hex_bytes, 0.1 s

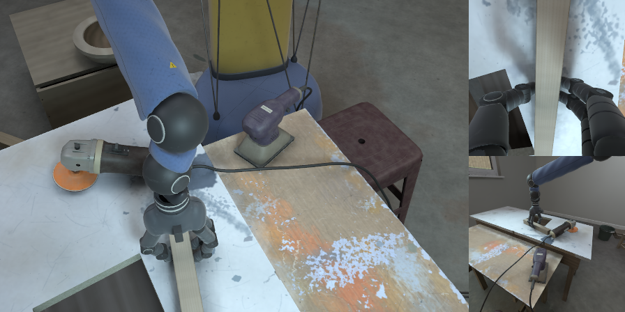R -108 885 490, 0 100 1, 98 0 22, 34, tips 0 -28 176, 15 28 178, -15 28 178. Camera 997, 0 77 64, 100 0 0

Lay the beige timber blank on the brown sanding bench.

8087FA7DC800800800E078008008008007F07F98007EA7F6
